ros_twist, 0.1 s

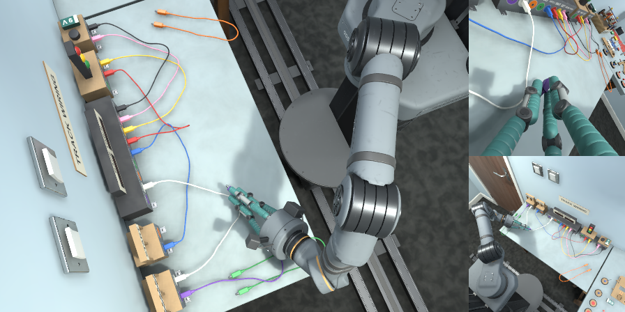R 505 185 70, 36 -80 -48, 19 -44 88, 14. Base. Camera 575 348 1078, -10 -25 -96, -93 37 0

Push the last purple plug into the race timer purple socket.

twist: {linear: {x: -0.011, y: 0.026, z: 0.060}, angular: {x: 0.00, y: 0.00, z: 0.09}}
gripper: {position: 0.000}
cmd_vel: {linear: {x: 0.000, y: 0.000}, angular: {z: 0.00}}
